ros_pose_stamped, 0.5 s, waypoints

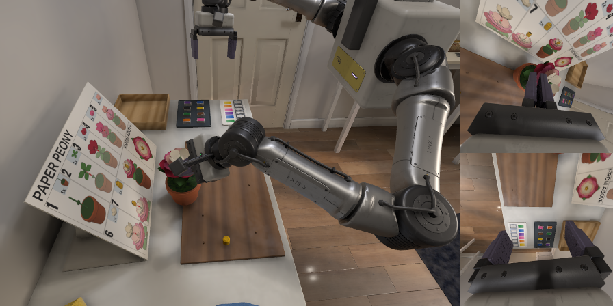R 533 50 1156, 4 19 -98, 97 22 8, 94. L 608 364 1014, 67 -28 -69, 23 -81 54, 5. Camera 559 772 1441, -9 -73 -68, -100 9 4
right_pose: {position: {x: 0.5331, y: 0.0496, z: 1.1562}, orientation: {x: -0.619, y: -0.779, z: -0.089, w: 0.045}}
right_gripper: {position: 0.0940}
left_pose: {position: {x: 0.6078, y: 0.3644, z: 1.0145}, orientation: {x: 0.896, y: 0.211, z: 0.318, w: 0.229}}
left_gripper: {position: 0.0048}

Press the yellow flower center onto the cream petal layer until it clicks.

right_pose: {position: {x: 0.5330, y: 0.0494, z: 1.1561}, orientation: {x: -0.619, y: -0.779, z: -0.089, w: 0.045}}
left_pose: {position: {x: 0.5283, y: 0.4390, z: 0.9176}, orientation: {x: 0.882, y: 0.137, z: 0.450, w: -0.021}}
left_gripper: {position: 0.0299}
